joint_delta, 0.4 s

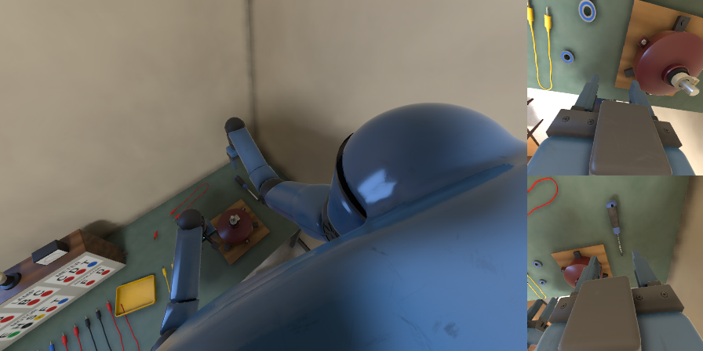R joints 11 32 68 0 -99 -13, 611 -321 232, 0 0 -100, 3 -100 0, 60. L joints -34 7 91 0 -98 36, 413 -11 160, 0 0 -100, 3 -100 0, 56. Torso joints 845. Base. Camera 86 -44 979, 44 -35 -83, -62 -78 0

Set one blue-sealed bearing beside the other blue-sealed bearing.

L614407516498577386500 B500500500
